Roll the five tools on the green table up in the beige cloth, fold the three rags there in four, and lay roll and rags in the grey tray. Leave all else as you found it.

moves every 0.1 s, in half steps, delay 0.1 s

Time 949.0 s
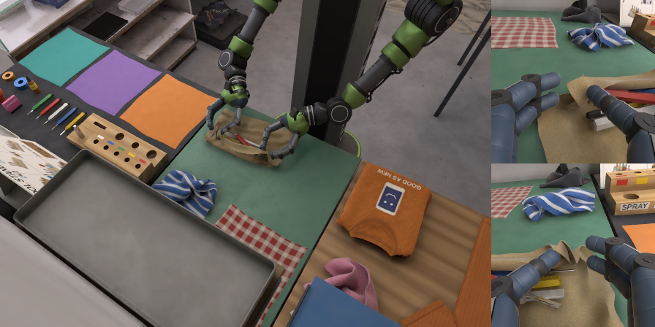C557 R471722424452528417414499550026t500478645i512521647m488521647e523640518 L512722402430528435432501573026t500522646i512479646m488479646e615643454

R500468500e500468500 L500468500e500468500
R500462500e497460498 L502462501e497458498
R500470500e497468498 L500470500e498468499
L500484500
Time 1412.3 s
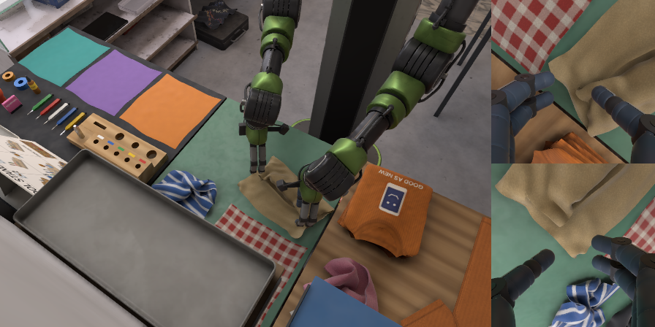C557 R500713385495595470511471405038t500472645i512527647m488527646e521650470 L530715347488598482495517598038t500528645i512473647m488473647e595643404

R497498498494538498500 L498498499502490497500
R497498498497538498500 L497498498502490497500
R497498498497538498500 L497498498501490498500
R498500499497538498500 L496498499501490498500
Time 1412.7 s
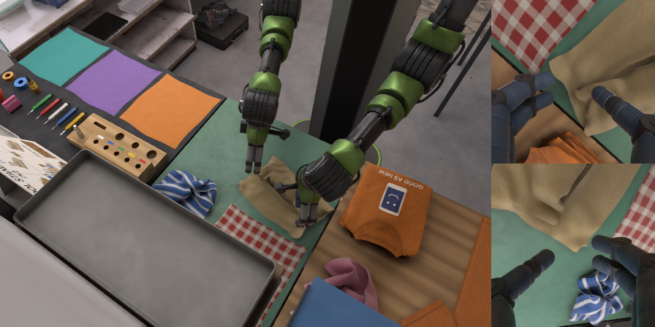C557 R499713384488594469486468406038t500472645i512527647m488527646e521650469 L530715347491598483488516598038t500528645i512473647m488473647e594642402

R500500497497538498500 L497500500501490498500
R500498497496538495500 L497498500501490498500
R498498496497536490500 L497500500501490498500
R495498496498536489500 L497500500503490500500
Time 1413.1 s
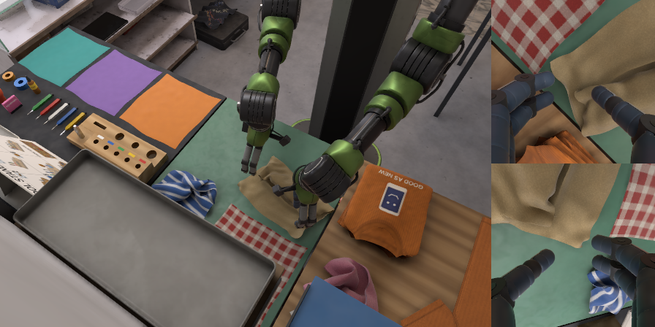C557 R499713383483594471464467413038t500472645i512527647m488527646e520650469 L529715347493598484483515597038t500528645i512473647m488473647e593642402

R495500496500534487500 L497500500503490500500
R495500496501534486500 L497498498503490500500
R496502495501534486500 L497498498502490501500
R496500495500536487500 L497500498502490501500
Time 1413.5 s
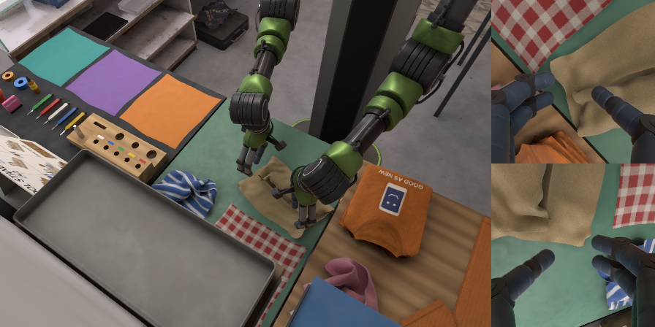C557 R498713382485596474444471422038t500472645i512527647m488527646e519649466 L528715346494599485477513596038t500528645i512473647m488473647e592641401

R496500495498536489500 L496502499502490501500
R497502498497536490500 L496502499503490500500
R497502498494536491500 L498500499503490500500
R498502496494536491500 L498500499503490500500
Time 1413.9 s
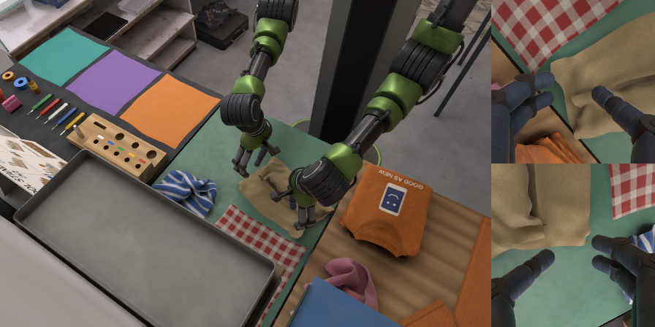C557 R497714381486596476427474437038t500472645i512527647m488527646e518649466 L527715346495599486471512595038t500528645i512473647m488473647e592641400

R498502496494534491500 L498500499503492500500
L497500500502494501500
R498500499497512498500
hold
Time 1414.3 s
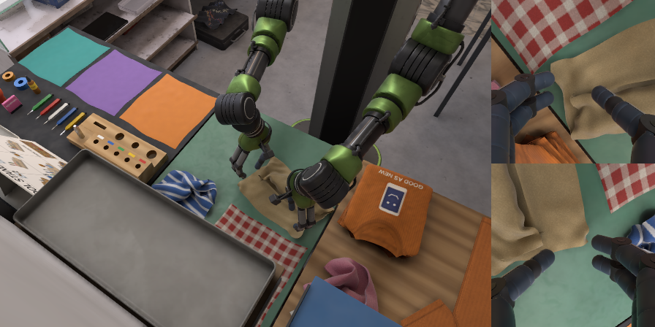C557 R497714381486596476417476449038t500472645i512527647m488527646e517649467 L527716345495599487467511594038t500528645i512473647m488473647e591640400

hold
hold
R500500500500510497500 L500500500500496500500
R500502497498524493500 L500502500503494500500
R496502495499534492500 L497502500503490500500
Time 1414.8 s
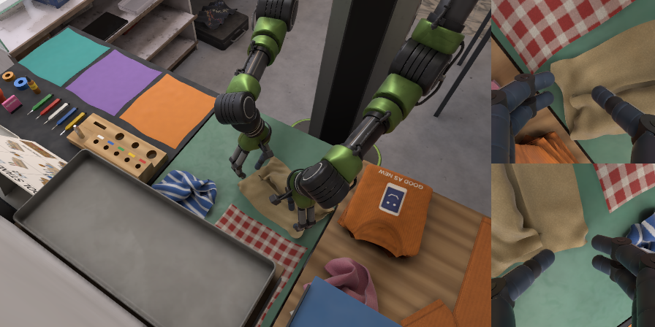C557 R497714380486596476415476453038t500472645i512527647m488527646e517649467 L527716345495599487466510593038t500528645i512473647m488473647e591640399

R498504493500540490500 L496502499503490500500
R496504492503540490500 L496502499503488500500
R498506493504540488500 L496504499503488500500
R498506493504540488500 L497504498503488500500
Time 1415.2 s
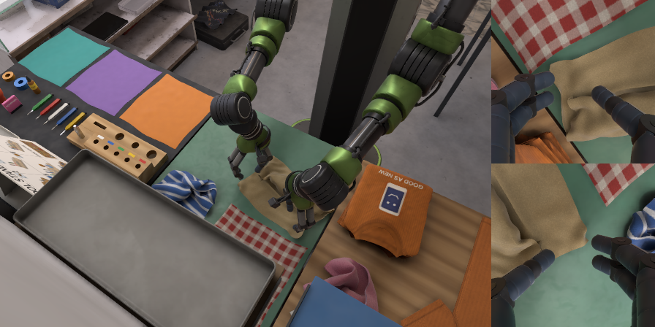C557 R496715379487597480405482474038t500472645i512527647m488527646e516649466 L526717345496599489460509591038t500528645i512473647m488473647e591640398

R499506492504540488500 L498506499503488500500
R499506492503542490500 L498506499503490500500
R497508490503540490500 L497506500501488498500
R497508490503540490500 L496506499501488498500
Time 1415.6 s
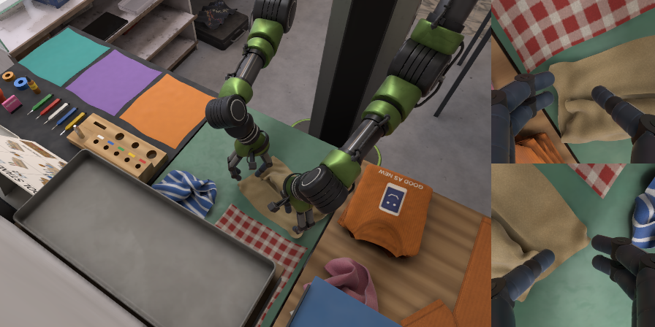C557 R496716378489598485401488494038t500472645i512527647m488527646e516649465 L526718345498600490455507589038t500528645i512473647m488473647e590639398

R499508492504540488500 L497506500504488498500
R499508494504540488500 L497508500504490498500
R499508494503540490500 L498506499503490500500
R499510494503540492500 L497508500501490498500
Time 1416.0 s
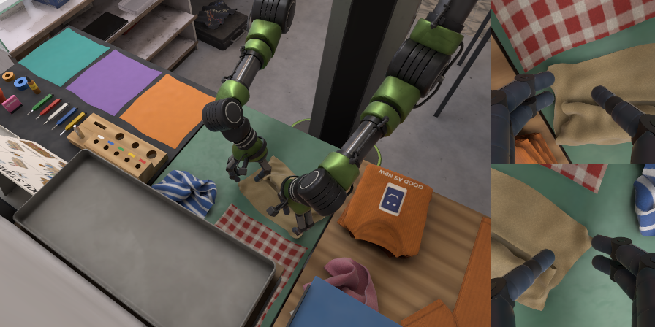C557 R495718376493599490402496521038t500472645i512527647m488527646e515648464 L525719344500600492448506585038t500528645i512473647m488473647e589638396

R499510494504538495500 L498506499501490498500
R501508496504538495500 L497506500503492500500
R501508496502536497500 L498506499503492500500
R501508496502536497500 L498506499503492500500
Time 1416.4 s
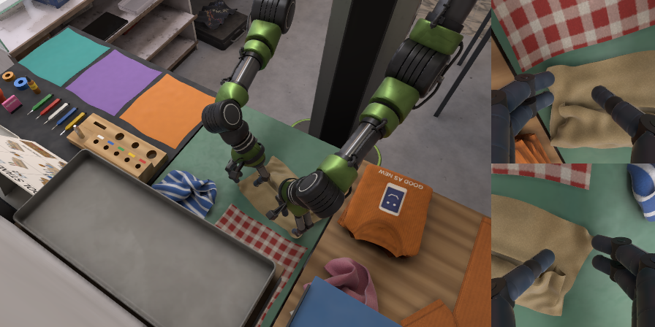C557 R495720375495600494410498543038t500472645i512527647m488527646e515648464 L524721344501600494443506582038t500528645i512473647m488473647e588637395

R501510496504536498500 L498508499501492498500
R501510496504536498500 L497508500501492498500
R501510496505536496500 L497508500501492498500
R501510496504536498500 L499508502503492500500
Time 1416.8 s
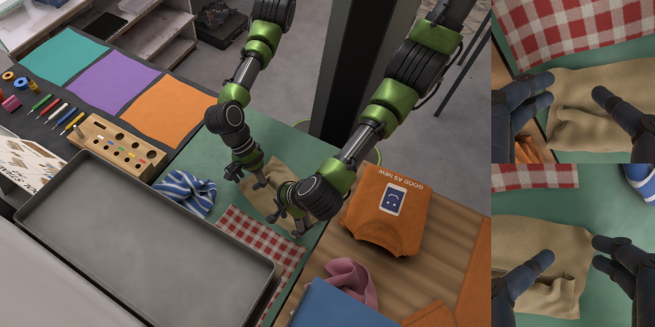C557 R495722374496600498421498562038t500472645i512527647m488527646e515648465 L524722343502600495439505579038t500528645i512473647m488473647e586636394

R501510496504536498500 L497508500
R502510497502536497500 L498508499502494501500
R502510497502534497500 L498508499501494498500
R501506498502524497500 L502506501501494498500
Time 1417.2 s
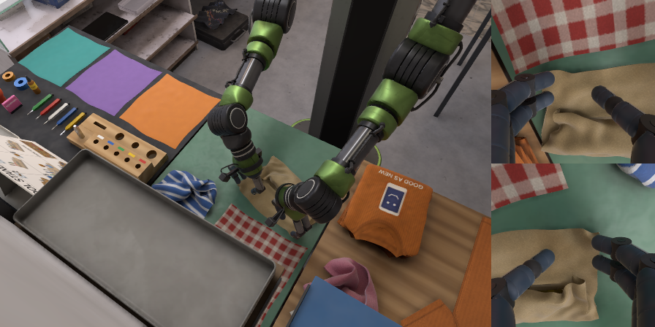C557 R495724373498600501436498577038t500472645i512527647m488527646e516649465 L523724343502600497436504577038t500528645i512473647m488473647e585634392

hold
R502498501500504500500
hold
hold
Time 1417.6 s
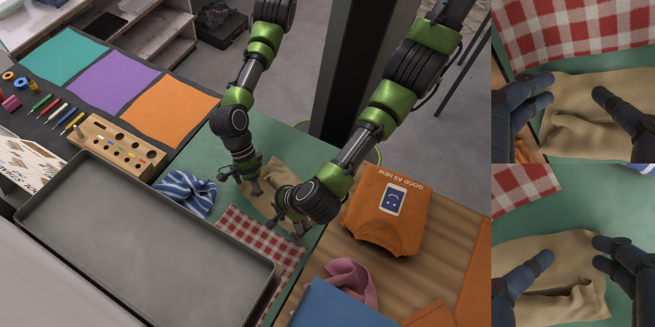C557 R495725373499600502443498582038t500472645i512527647m488527646e516649465 L523725343503600497435504576038t500528645i512473647m488473647e585634392

R502504501 L503502502
R502510501 L505508504
R504514501 L505512504
R504514501 L505514504
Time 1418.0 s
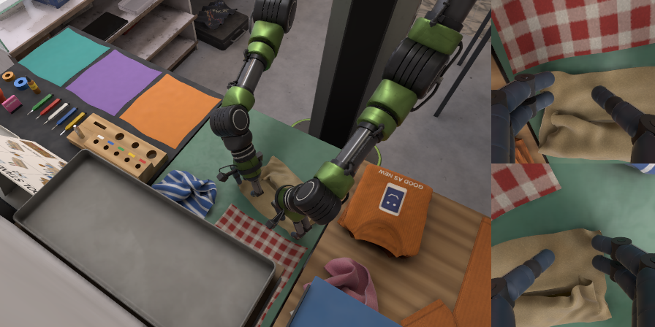C557 R495726373499600502443498582038t500472645i512527647m488527646e516648465 L523726343503600497435504576038t500528645i512473647m488473647e585634391

R504512501 L505514504
R503514502 L505514504
R502514501 L502514504
R502514501 L500512503
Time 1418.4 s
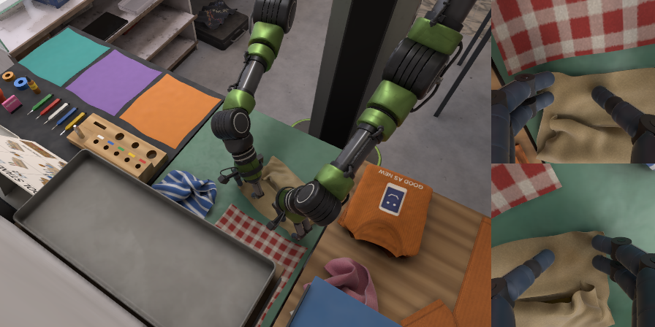C557 R496729373499600502443498582038t500472645i512527647m488527646e516648464 L524729344503600497435504576038t500528645i512473647m488473647e584633390

R502510501 L500508503
hold
Rt500499501 L503506502
Lt500502501
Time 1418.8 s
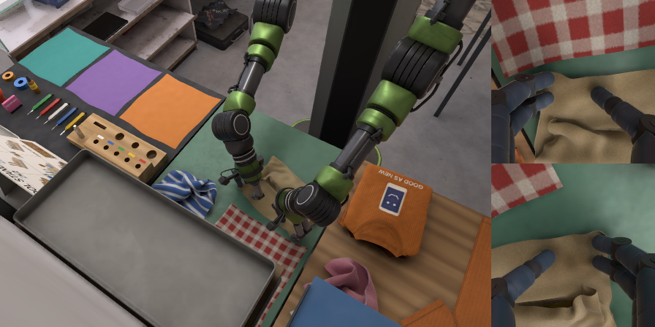C557 R496730373499600501443499582037t500473645i512527647m488527646e515648464 L523729344503600497435504576037t500527645i512473647m488473647e583632389

Rt500498501
Lt500503502
hold
Rt500502501i500496500m500496500 Lt500499501i500504500m500505499
Rt500504500i500495500 Lt500496501i500505500m500506500
R502506501m500496500 L502506504i500505500
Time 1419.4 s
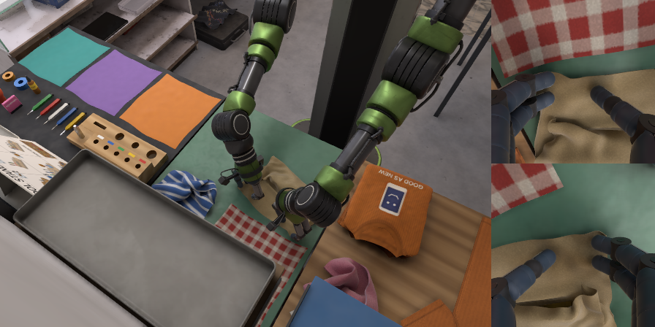C557 R496729372499600501443499582033t500474645i512525647m488525646e515648464 L523729344502600498435503576033t500526645i512475647m488476647e583632389

R502506501t500504500i500495500m500496500 Lt500495500i500505500m500505500
R503506500t500504500i500495500m500496500 L502508504t500495500i500505500m500506500
Ri500495500m500496500 L502508504t500495500i500505500m500506500
R503504502t500503501i500495500m500496500 L502506504i500505500m500505500
